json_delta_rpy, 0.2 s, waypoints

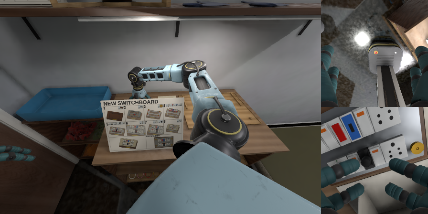R 514 -418 111, 1 -1 -100, -95 -32 0, 35, tips 19 -26 111, 19 25 112, -19 22 108, -19 -22 108. L 522 142 272, 0 0 -100, 0 -100 0, 112, tips 19 66 131, 19 -66 131, -19 -66 131, -19 66 131. Base. Head -54 46. Camera 101 -67 625, 40 -57 -72, -81 -58 0

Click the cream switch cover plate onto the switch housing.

{"right": {"position": {"x": -58.8, "y": -69.8, "z": -0.1}, "rotation": {"roll": 0.4, "pitch": 0.5, "yaw": 9.3}, "grip": 0.26, "thumb": {"thumb_x": 0.0, "thumb_y": 4.5, "thumb_z": -3.2}, "index": {"index_x": 0.0, "index_y": -6.3, "index_z": -3.6}, "middle": {"middle_x": 0.0, "middle_y": -4.6, "middle_z": -1.8}, "ring": {"ring_x": 0.0, "ring_y": 4.6, "ring_z": -1.8}}, "left": {"position": {"x": 0.4, "y": -0.4, "z": -0.4}, "rotation": {"roll": 0.1, "pitch": 0.0, "yaw": 0.0}}, "base": {"forward": 0.1, "left": 0.0, "turn_left": 0.0}, "head": {"pan": 0.2, "tilt": 0.0}}
